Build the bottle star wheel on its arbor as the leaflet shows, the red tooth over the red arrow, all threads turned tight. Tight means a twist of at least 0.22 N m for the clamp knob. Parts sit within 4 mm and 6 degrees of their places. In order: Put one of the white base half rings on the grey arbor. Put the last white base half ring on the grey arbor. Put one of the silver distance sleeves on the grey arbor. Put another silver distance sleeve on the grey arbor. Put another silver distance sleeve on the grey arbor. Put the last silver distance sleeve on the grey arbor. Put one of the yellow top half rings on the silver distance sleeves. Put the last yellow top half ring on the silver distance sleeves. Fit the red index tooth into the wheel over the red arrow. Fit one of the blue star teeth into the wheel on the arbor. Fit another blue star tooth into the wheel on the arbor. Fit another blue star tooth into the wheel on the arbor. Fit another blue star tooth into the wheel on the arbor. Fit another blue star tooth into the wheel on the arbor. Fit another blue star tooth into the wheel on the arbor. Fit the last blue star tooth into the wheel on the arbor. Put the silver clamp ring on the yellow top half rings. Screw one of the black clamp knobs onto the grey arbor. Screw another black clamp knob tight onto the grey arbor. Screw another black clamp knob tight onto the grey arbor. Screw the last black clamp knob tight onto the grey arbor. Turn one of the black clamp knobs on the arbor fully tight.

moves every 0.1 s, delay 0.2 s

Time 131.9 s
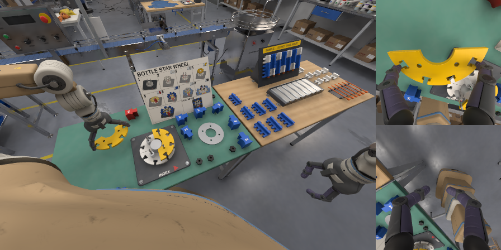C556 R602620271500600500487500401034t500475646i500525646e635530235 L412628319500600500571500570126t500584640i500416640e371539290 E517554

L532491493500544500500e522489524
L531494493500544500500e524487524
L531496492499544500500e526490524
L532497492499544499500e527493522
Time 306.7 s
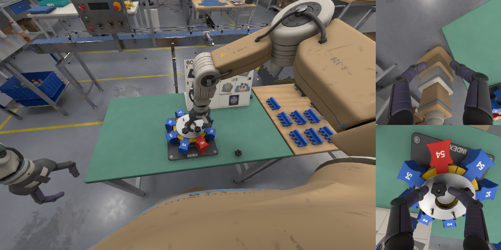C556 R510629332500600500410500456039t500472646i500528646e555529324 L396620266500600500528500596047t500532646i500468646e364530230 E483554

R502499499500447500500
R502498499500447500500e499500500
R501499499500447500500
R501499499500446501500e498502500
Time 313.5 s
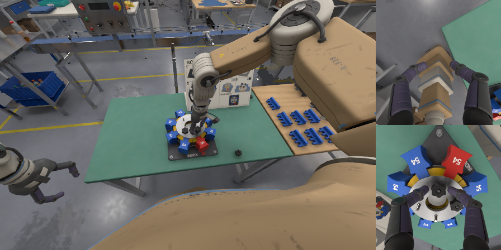C556 R510629332500600500445500417039t500472646i500527647e554528323 L396620266500600500528500596047t500532646i500468646e364530230 E483554

R501498499500447500500e496498499
R501498499500447500500e498501500
R502499499501447500500e501504501
R501499499501449501500
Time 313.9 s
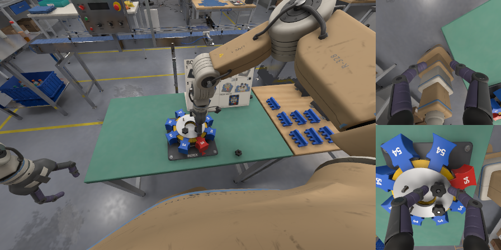C556 R510629332500600499520499402039t500472646i500527647e553525323 L396620267500600500528500596047t500532646i500468646e364530230 E483554

R501499499500447500500e498502500
R501498499500448500500
R502499499500447500500e499502500
R502499499500447500500
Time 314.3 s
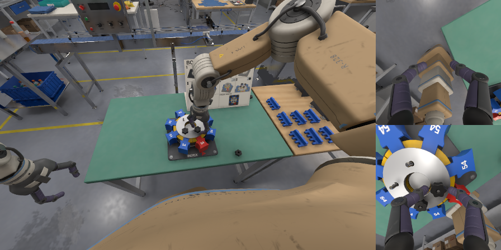C556 R510630332500600500583500444039t500472646i500527647e553526323 L396620267500600500528500596047t500532646i500468646e363530230 E483554

R501499499500448500500e498502500
R501498500500448500500
R502499500500448500500e501503501
R501499499500447501500
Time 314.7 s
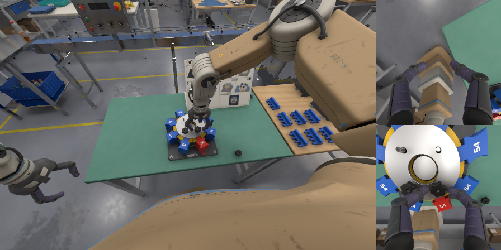C556 R510629332501600500596499528039t500472646i500527647e552525323 L396620267500600500528500596047t500532646i500468646e364530230 E483554

R501499499500450501500t500506500i500494500e502504501
R501499499500467500500t500503499i500495499
R502499499500484500500t500514496i500479493
Rt500501500i500498500
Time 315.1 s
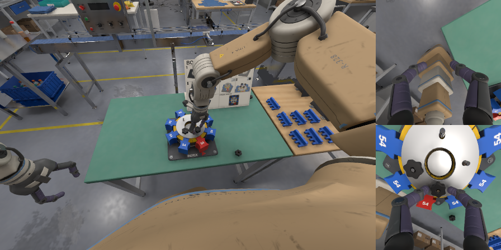C556 R510629332500600500560500580034t500474646i500525647e553526323 L396620267500600500528500596047t500532646i500468646e364530230 E483554

Rt500513496i500482494
Rt500526489i500465483
Rt500534482i500454471
R501499499500503500500i500455472
R501498499500521500500t500534483i500454472
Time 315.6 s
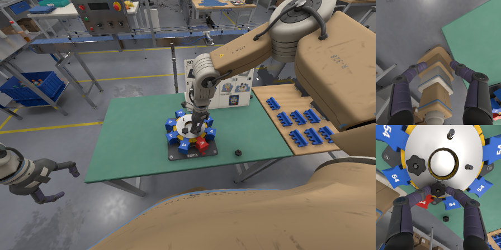C556 R510630332500600500553500585028t500477645i500521646e553526323 L396620266500600500528500596047t500532646i500468646e364530230 E483554

R501498500500540500500t500528487i500460478
R502498500500550500500t500522492i500468485
R502498499500551500500t500518493i500473488
R502498499500551500500t500522491i500468485
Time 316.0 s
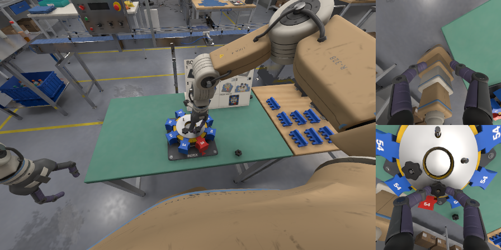C556 R510630332500600500576500565026t500478645i500521646e554528323 L396620267500600500528500596047t500532646i500468646e364530230 E483554

R502499499500551500500t500526489i500464482
R502499499500551500500t500529487i500460478
R502498499500551500500t500532484i500456474
R502498499500551500500t500534483i500455472e501506500
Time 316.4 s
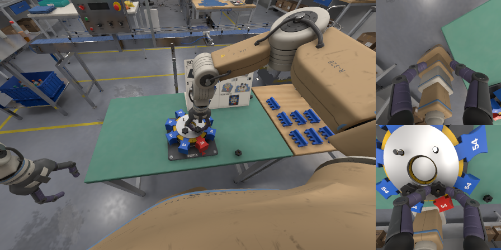C556 R510630332500600500600500495027t500477645i500521646e556533324 L396620267500600500528500596047t500532646i500468646e364530230 E483554

R501499499500551500500
R501499499500551500500e499503500
R502498499500550500500
R502498499500551499500e498503500
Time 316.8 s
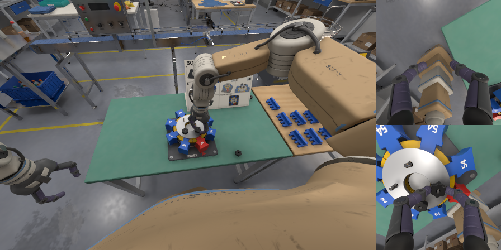C556 R510631332500600500568500427026t500478645i500521646e558537325 L396620267500600500528500596047t500532646i500468646e364530230 E483554

R501498499500551500500e497498500 Le500501501
R501498499500550500500
R501499499500551500500e497499500
R502498499500550500500
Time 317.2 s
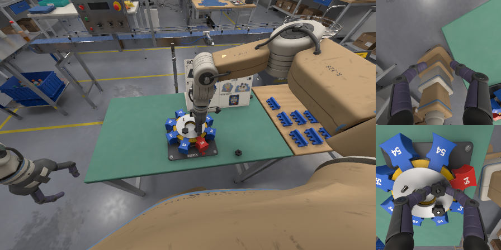C556 R510630332500600500500500400026t500478645i500521646e558536325 L396620266500600500528500596047t500532646i500468646e364530230 E483554

R501498499500551500500e498498500
R501499499500552500500
R501498499500550500500e498499500
R502498500500551500500e498498500
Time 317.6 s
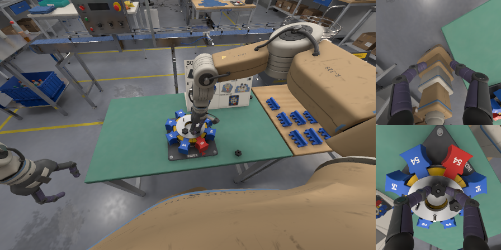C556 R510630332500600500431500428026t500478645i500521646e557537325 L396620266500600500528500596047t500532646i500468646e364530230 E483554

R502498499500552500500
R501498499500552500500e498499500
R502499500500547500500t500525488i500464481
R501498499500529500500t500509497i500486496
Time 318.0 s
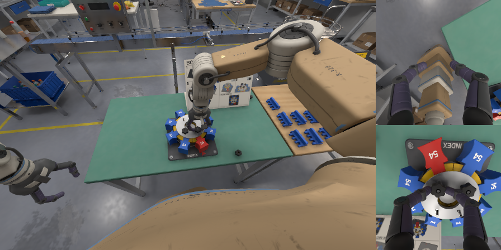C556 R510630332500600500400500495026t500478645i500521646e557537325 L396620266500600500528500596047t500532646i500468646e364530230 E483554

Rt500499500i500501500
R502499499500497500500t500497500i500503500
R502499499500487500500t500497500i500504500
R502499499500471500500
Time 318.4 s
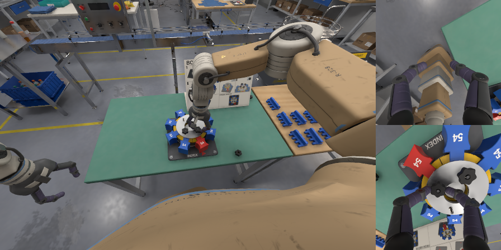C556 R510630332500600500408500539029t500476645i500522646e557537325 L396620266500600500528500596047t500532646i500468646e363530230 E483554

R502499499500457500500e495490499
R501498499500449501500t500499500i500502500
R501498499500449501500t500498500
R501499499500448500500
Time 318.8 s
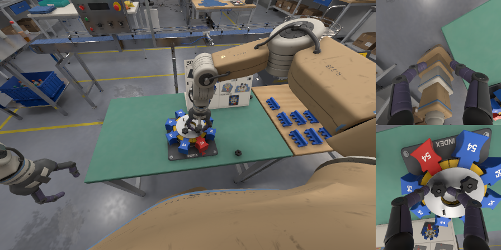C556 R510630332500600500400500499035t500474645i500526646e557535324 L396620266500600500528500596047t500532646i500468646e363530230 E483554

R501499499500447500500i500501500
R501498499500448500500e494489498
R501499499500449500500
R501499499500448500500
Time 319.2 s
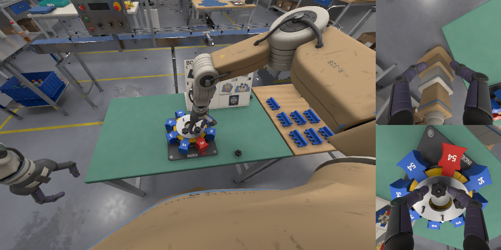C556 R510630332500600500429500429039t500472645i500527646e555531324 L396620267500600500528500596047t500532646i500468646e363530230 E483554

R502498499500452501500t500505500i500494500
R502498499500467501500t500511500i500489500
R502499499500484500500t500505500i500496500
Rt500507498i500488496e496497499
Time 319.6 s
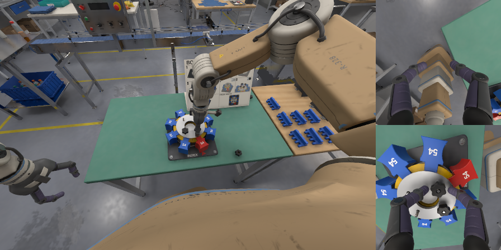C556 R510630332500600500497500400037t500473645i500527646e553527323 L396620267500600500528500596047t500532646i500468646e364530230 E483554

R501499499500499500500t500519492i500470486
Rt500531484i500456473
Rt500532483i500455472
Rt500533483i500455472
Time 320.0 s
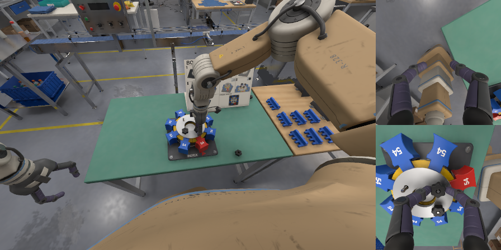C556 R510630332500600499511499401026t500478645i500521646e552526323 L396620267500600500528500596047t500532646i500468646e364530230 E483554

Rt500532483
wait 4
R501497499
hold
hold
R501497499501512500500
R501497499501524500500
R501498499500529500500
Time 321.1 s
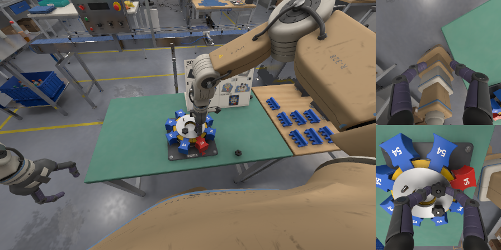C556 R510630332500600499511499401025t500479645i500521646e552526323 L396620266500600500528500596047t500532646i500468646e363530230 E483554

R501498499500530500500
R501497499500530500500
R501497499500528501500
R501498499500524500500
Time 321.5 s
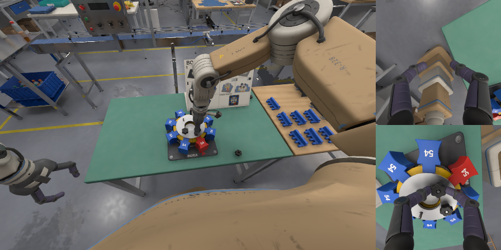C556 R510630332500600500467500406024t500479645i500520646e554529323 L396620266500600500528500596047t500532646i500468646e363530230 E483554

R501498499500520500500
R501497499501515500500e500499500
R501497499501510500500
R501498499500506500500
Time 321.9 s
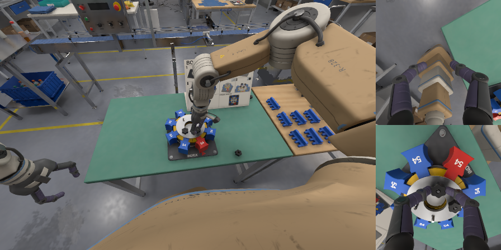C556 R510630332500600499440500420024t500479645i500520646e555531324 L396620266500600500528500596047t500532646i500468646e363530230 E483554

hold
hold
R501497499500510500500
R501497499500519500500
